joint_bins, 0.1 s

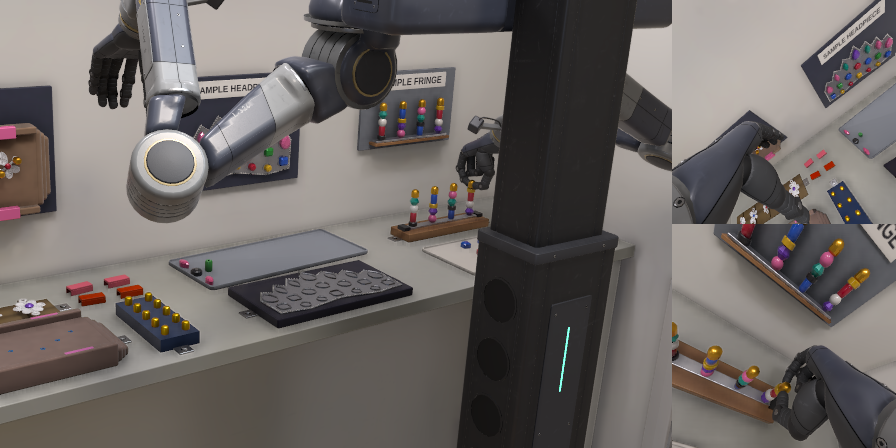R joints 95 59 -97 101 49 -51 16, 457 -404 900, 5 0 -100, 100 -8 4, 3, tips 17 34 106, 19 59 108, 7 44 64, -10 41 58, -22 41 53. L joints 91 69 -43 116 79 -104 10, 355 400 1149, 0 0 -100, -100 0 0, 96, tips 15 12 123, 21 -106 124, 4 -106 125, -13 -107 122, -28 -104 102. Torso joints 625. Base. Camera -941 947 1434, 77 -55 -31, -57 -82 6

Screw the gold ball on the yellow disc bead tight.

120 113 133 134 90 100 170 0 128 128 128 128 128 128 128 129 127 128 128 128 128 129 127 128 128 128 128 128 128 128 255 128 128 128 128 128 128 128 128 128 128 128 128 128 128 128 128 128 128 128
